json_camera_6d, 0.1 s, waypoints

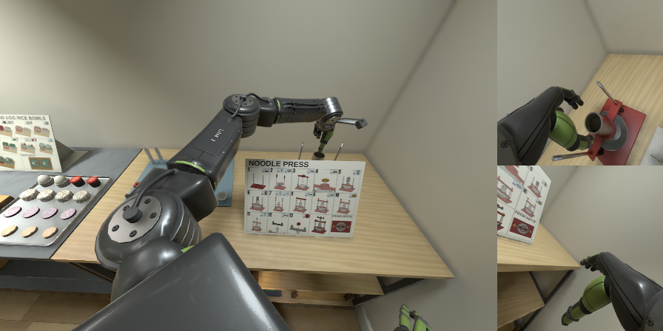R 354 405 409, 46 35 82, 64 -77 -3, 96, tips 15 -12 123, 21 106 124, 4 106 125, -13 107 122, -28 104 102. L 318 -86 716, 0 73 68, -49 59 -64, 63, tips 15 -8 124, 24 -85 126, 6 -86 125, -10 -40 66, -22 -39 58. Base. Head 51 43. Camera 647, 0 -74 -68
{"right": {"position": [0.354, 0.405, 0.409], "rotation": [-0.615, -0.539, 0.576, 0.642, -0.766, -0.031], "gripper": 0.096, "thumb": [0.015, -0.012, 0.123], "index": [0.021, 0.106, 0.124], "middle": [0.004, 0.106, 0.125], "ring": [-0.013, 0.107, 0.122], "little": [-0.028, 0.104, 0.102]}, "left": {"position": [0.318, -0.086, 0.716], "rotation": [0.869, 0.337, -0.362, -0.495, 0.590, -0.638], "gripper": 0.063, "thumb": [0.015, -0.008, 0.124], "index": [0.024, -0.085, 0.126], "middle": [0.006, -0.086, 0.125], "ring": [-0.010, -0.040, 0.066], "little": [-0.022, -0.039, 0.058]}, "base": [0.000, 0.000, 0.000], "head": [0.895, 0.742]}

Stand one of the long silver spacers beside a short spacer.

{"right": {"position": [0.355, 0.405, 0.409], "rotation": [-0.615, -0.537, 0.578, 0.640, -0.768, -0.033], "gripper": 0.096, "thumb": [0.015, -0.012, 0.123], "index": [0.021, 0.106, 0.124], "middle": [0.004, 0.106, 0.125], "ring": [-0.013, 0.107, 0.122], "little": [-0.028, 0.104, 0.102]}, "left": {"position": [0.318, -0.108, 0.696], "rotation": [0.874, 0.332, -0.354, -0.485, 0.595, -0.641], "gripper": 0.063, "thumb": [0.015, -0.007, 0.124], "index": [0.024, -0.086, 0.126], "middle": [0.006, -0.086, 0.125], "ring": [-0.010, -0.040, 0.066], "little": [-0.022, -0.039, 0.059]}, "base": [0.000, 0.000, 0.000], "head": [0.892, 0.741]}
